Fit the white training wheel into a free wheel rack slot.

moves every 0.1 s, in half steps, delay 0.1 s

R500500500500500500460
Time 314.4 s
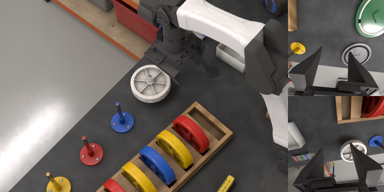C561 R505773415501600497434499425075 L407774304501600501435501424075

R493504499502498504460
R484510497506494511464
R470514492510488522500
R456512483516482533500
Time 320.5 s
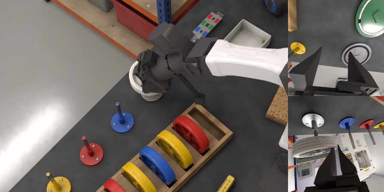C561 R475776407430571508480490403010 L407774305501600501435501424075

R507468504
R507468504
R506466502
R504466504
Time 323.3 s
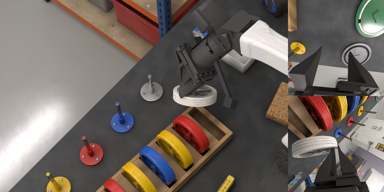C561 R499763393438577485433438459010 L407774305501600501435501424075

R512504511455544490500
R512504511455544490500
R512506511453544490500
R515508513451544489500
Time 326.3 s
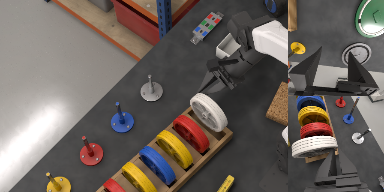C561 R508773398435569469442480579010 L407774305501600501435501424075

R493510493
R493516493
R494520492
R497522492
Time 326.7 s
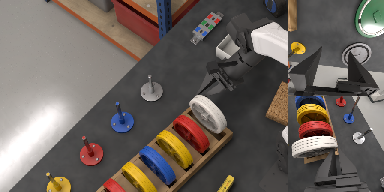C561 R508775398434569469441480579010 L407774305501600501435501424075

R498526493
R497528495
R495524493
R495516493
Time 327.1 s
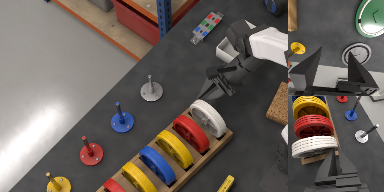C561 R508781397435569468441480579010 L407774305501600501435501424075

R497506495
hold
hold
R495500493493500502516
hold
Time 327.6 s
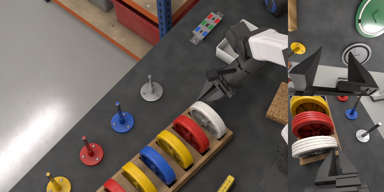C561 R508782397434569469441480579010 L407774305501600501435501424075

hold
R497498495
R500494500495502503500
R508488509496502504500
R518472522503502505500
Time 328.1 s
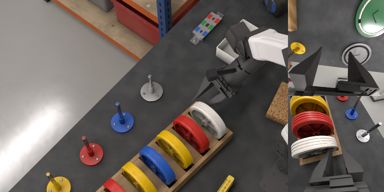C561 R508782398434568468442481579026 L407774305501600501435501424075

R528450538516506509500
R531426543531510514540
R529402539545514516540
R523402528546512514540
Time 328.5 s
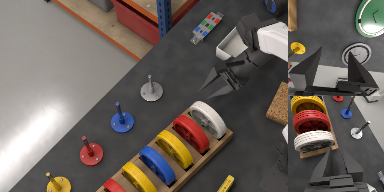C561 R513776403431568476446472579035 L407774305501600501435501424075

R517420517536510511500
R510450506520506507500
hold
R503484500
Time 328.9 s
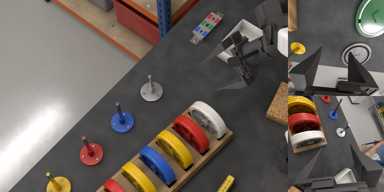C561 R516762407426567498454450573075 L407774305501600501435501424075

hold
hold
hold
hold
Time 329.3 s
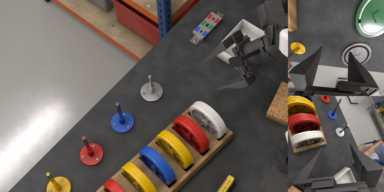C561 R516762407425567499454450573075 L407774305501600501435501424075

hold
hold
hold
hold
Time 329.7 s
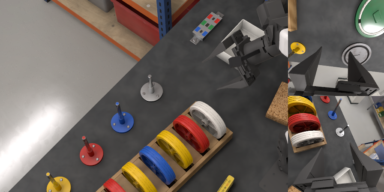C561 R516762407425567499454450573075 L407774305501600501435501424075

hold
hold
hold
hold
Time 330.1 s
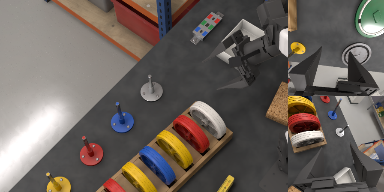C561 R516762407425567499454450573075 L407774305501600501435501424075

done
